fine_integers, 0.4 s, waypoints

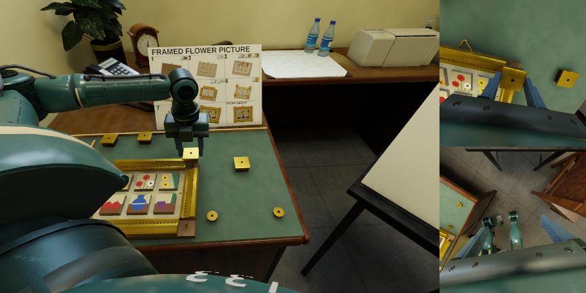R 373 -185 1047, 0 0 -100, 0 -100 0, 110. L 395 385 843, 1 1 -100, 63 -78 0, 47. Base. Head 37 43. Camera 95 50 1274, 58 44 -68, 61 -80 0
37322,-18474,104703,-31414,-3,6,11000,39498,38456,84272,-29555,-10414,-134,4738,0,0,0,6503,7502

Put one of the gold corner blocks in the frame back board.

37318,-18472,104699,-31414,-6,11,11000,39620,38487,82861,-29593,-10305,-129,3742,-1,1,0,6477,7503
